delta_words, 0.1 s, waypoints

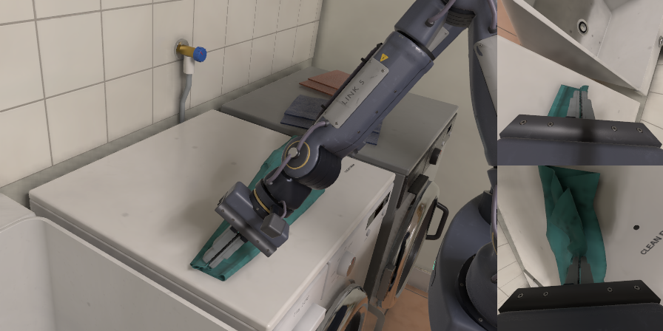R 189 498 952, -59 81 -8, 80 57 -18, 3. L -8 498 596, -59 81 -5, -79 -57 22, 3. Base. Camera 525, 5 48 88, 100 -10 0

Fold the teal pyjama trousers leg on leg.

R left 4 up 6 away 2 tipaway 0 close 3 L left 4 up 4 away 4 tipaway 0 close 2
